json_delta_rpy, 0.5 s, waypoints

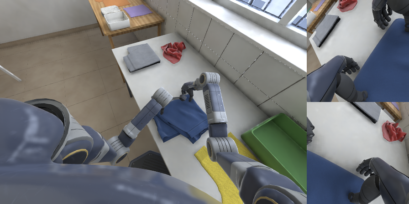R 562 -70 808, -17 -13 -98, 79 58 -21, 62, tips 15 9 124, 21 85 125, 4 85 125, -13 86 121, -28 88 109. L 429 72 808, -18 -7 -98, -91 -35 20, 62, tips 15 -8 124, 21 -85 125, 4 -85 125, -13 -86 122, -28 -88 109. Base. Head 17 59. Camera 99 20 1430, 49 15 -86, 29 -96 0

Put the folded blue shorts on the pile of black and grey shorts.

{"right": {"position": {"x": -0.9, "y": -1.1, "z": -10.5}, "rotation": {"roll": 0.0, "pitch": -0.1, "yaw": 0.0}, "grip": 0.65, "thumb": {"thumb_x": 0.1, "thumb_y": 0.0, "thumb_z": 0.0}, "index": {"index_x": 0.0, "index_y": 0.2, "index_z": 0.0}, "middle": {"middle_x": 0.0, "middle_y": 1.4, "middle_z": -0.2}, "ring": {"ring_x": 0.0, "ring_y": 0.2, "ring_z": 0.0}, "little": {"little_x": 0.1, "little_y": 0.5, "little_z": 0.0}}, "left": {"position": {"x": -0.4, "y": -0.4, "z": -9.0}, "rotation": {"roll": 0.0, "pitch": -0.1, "yaw": 0.0}, "thumb": {"thumb_x": 0.1, "thumb_y": 0.0, "thumb_z": 0.0}, "index": {"index_x": 0.0, "index_y": -0.2, "index_z": 0.0}, "middle": {"middle_x": 0.0, "middle_y": 0.2, "middle_z": 0.0}, "ring": {"ring_x": 0.0, "ring_y": -0.2, "ring_z": 0.0}, "little": {"little_x": 0.1, "little_y": 0.0, "little_z": 0.0}}}
